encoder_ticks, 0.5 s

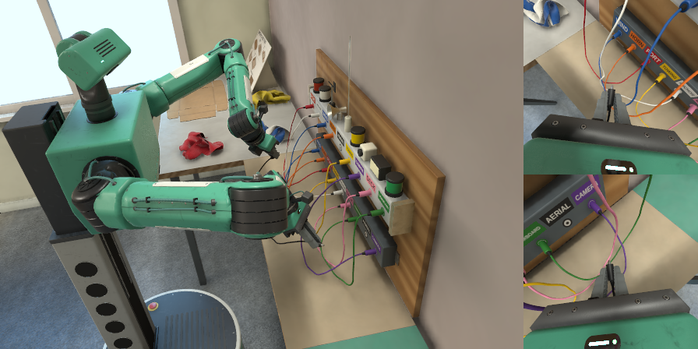R joints 105 34 -126 120 -126 78 -54, 567 -207 106, 49 -30 -82, -51 -86 0, 13. L joints 104 28 -107 124 69 -99 135, 516 138 204, 45 36 -82, 63 -77 0, 12. Torso joints 630. Base. Camera 378 -1018 913, 6 83 -56, 98 -15 -10
3240,2432,609,3415,618,2937,1437,13,3231,2366,831,3462,2835,917,3579,12,630,0,0,2048

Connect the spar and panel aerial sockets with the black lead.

3234,2492,611,3357,549,2753,1155,0,3270,2299,884,3353,2837,1011,3328,0,631,0,0,2048
